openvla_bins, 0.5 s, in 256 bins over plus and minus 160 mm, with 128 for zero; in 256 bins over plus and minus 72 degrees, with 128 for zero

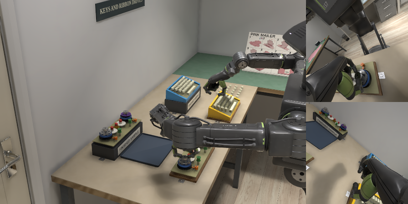R 309 -31 1738, -1 91 42, -92 -17 36, 18, tips 17 24 107, 17 71 108, 6 44 74, -10 40 66, -22 39 59. L 131 230 1426, 0 90 43, -100 -1 3, 10, tips 19 -29 107, 19 -63 109, 6 -44 63, -10 -42 56, -22 -42 51. Base. Camera 1687, 0 -91 -41

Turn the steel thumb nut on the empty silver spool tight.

128 128 128 128 128 128 50 128 128 128 128 128 128 128 128 128 128 128 128 128 128 128 129 129 127 128 215 169 0 128 128 128 128 128 128 128 128 128 128 128 128 128 128 128 128 128 128
